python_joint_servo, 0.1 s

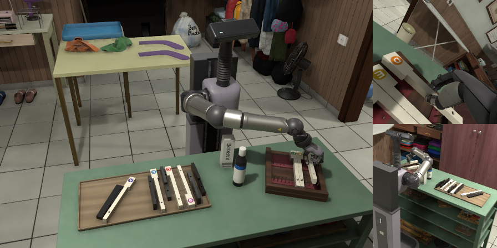R joints 107 -2 81 66 -71 -50 4, 505 239 85, -2 4 -100, 44 90 3, 10, tips 11 28 104, 20 50 105, 5 50 105, -8 36 47. Torso joints 666. Base. Camera 1377 -507 945, -81 20 -55, 23 97 2
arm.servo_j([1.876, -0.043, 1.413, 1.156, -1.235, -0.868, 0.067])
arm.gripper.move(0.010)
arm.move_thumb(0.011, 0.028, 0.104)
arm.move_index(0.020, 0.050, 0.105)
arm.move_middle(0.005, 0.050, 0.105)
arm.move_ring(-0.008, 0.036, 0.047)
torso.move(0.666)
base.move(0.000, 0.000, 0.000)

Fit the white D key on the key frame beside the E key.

arm.servo_j([1.885, -0.031, 1.390, 1.189, -1.255, -0.833, 0.130])
arm.gripper.move(0.000)
arm.move_thumb(0.012, 0.043, 0.098)
arm.move_index(0.018, 0.041, 0.102)
arm.move_middle(0.005, 0.043, 0.101)
